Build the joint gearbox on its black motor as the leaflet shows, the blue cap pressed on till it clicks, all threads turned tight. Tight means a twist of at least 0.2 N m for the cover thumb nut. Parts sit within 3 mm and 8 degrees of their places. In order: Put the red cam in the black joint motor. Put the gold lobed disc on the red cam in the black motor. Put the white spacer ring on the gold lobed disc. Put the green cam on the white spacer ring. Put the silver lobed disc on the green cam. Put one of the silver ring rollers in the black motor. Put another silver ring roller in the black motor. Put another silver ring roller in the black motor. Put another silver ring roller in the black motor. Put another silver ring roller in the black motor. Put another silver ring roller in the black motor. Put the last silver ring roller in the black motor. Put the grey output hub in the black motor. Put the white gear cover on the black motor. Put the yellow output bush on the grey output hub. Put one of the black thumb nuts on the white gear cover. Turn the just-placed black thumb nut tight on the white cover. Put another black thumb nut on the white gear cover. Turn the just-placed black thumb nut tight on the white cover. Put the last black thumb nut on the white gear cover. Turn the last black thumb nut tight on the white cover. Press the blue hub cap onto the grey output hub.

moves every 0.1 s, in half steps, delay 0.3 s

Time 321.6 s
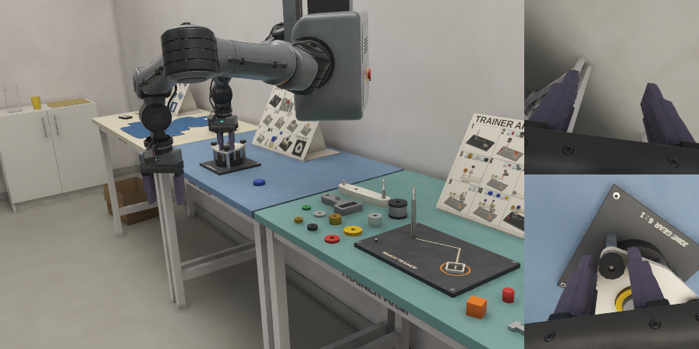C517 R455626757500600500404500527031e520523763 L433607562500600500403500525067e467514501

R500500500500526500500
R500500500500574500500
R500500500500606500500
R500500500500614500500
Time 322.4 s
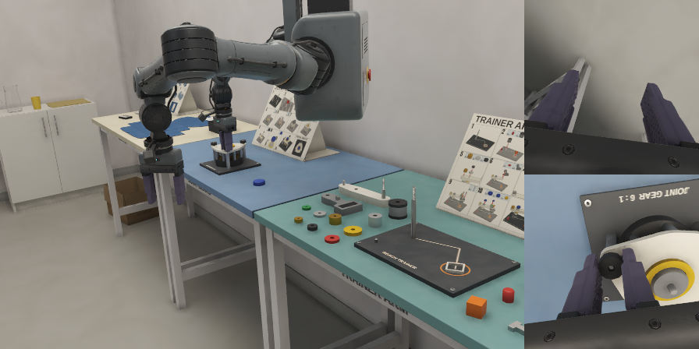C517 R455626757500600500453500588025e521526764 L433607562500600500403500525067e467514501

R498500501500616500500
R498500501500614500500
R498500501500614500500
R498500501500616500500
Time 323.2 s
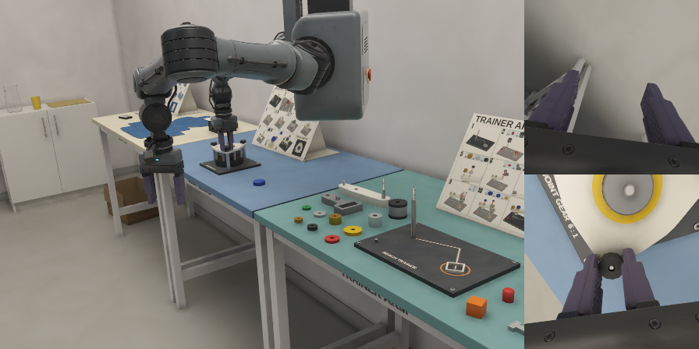C517 R455626757500600500596500527025e523531764 L433607562500600500403500525067e467514501

R501500502500616500500e506504501
R500500500500616500500
R500500500500616500500
R500500500500616500500
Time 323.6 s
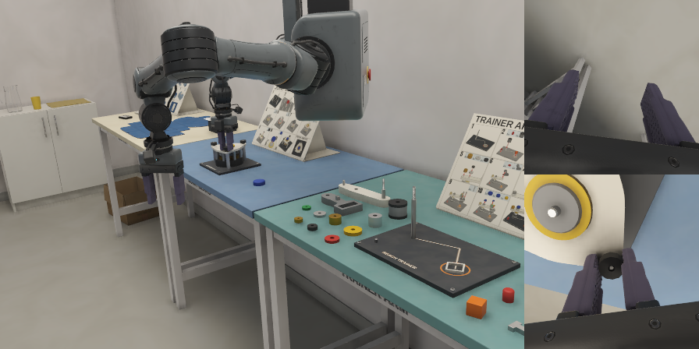C517 R455626757500600500582500442025e523534764 L433607562500600500403500525067e467514501

R501500502500614500500
R501500502500614500500e503494501
R500500500500616500500
R500500500500616500500e500500500
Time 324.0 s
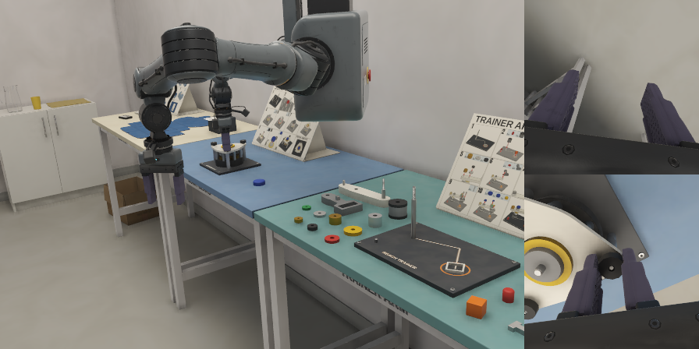C517 R455626757500600500506500400025e524535765 L433607562500600500403500525067e467514501

R500500500500590500500
R500500500500542500500
hold
hold
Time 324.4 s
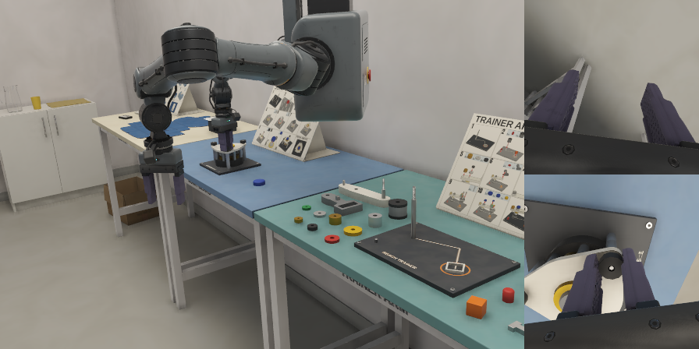C517 R455626757500600500428500430025e524535765 L433607562500600500403500525067e467514501

R500500500500500500510
hold
hold
hold
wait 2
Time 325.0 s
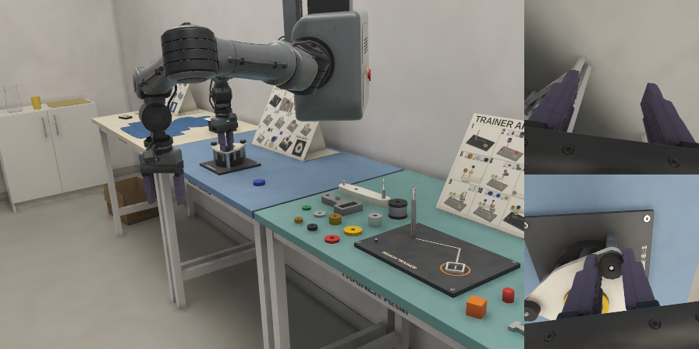C517 R455626757500600500422500438025e524536765 L433607562500600500403500525067e467514501

R500500500500492500500
R500500500500450500500
R500500500500406500500
R500500500500388500500e497486499
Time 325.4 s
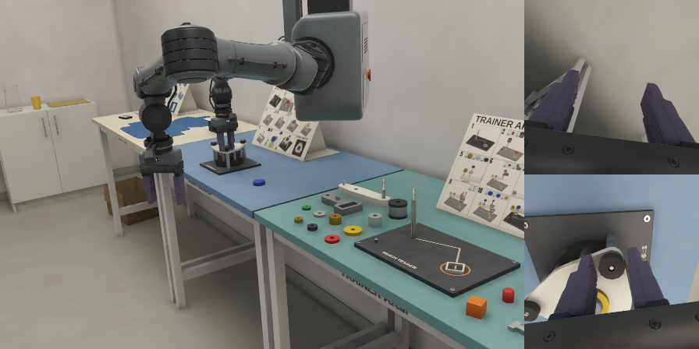C517 R455626757500600500422500438035e524536765 L433607562500600500403500525067e467514501

R500500500500384500500
R500500500500384500500
R502500499502384499500
R500500500500384500500e494486499
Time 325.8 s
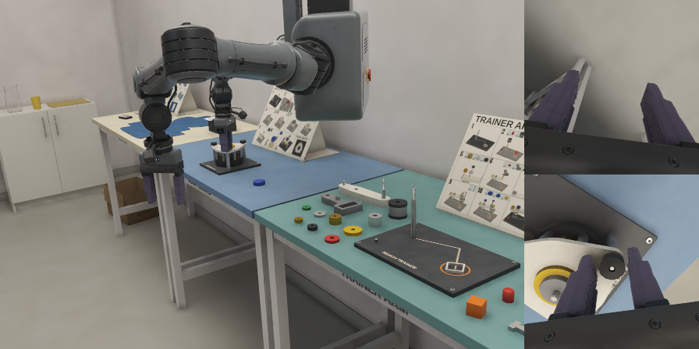C517 R455626758500600500481500402035e524534765 L433607562500600500403500525067e467514501

R500500500500384500500
R500500500500386500500
R500500500500386500500
R500500500500384500500
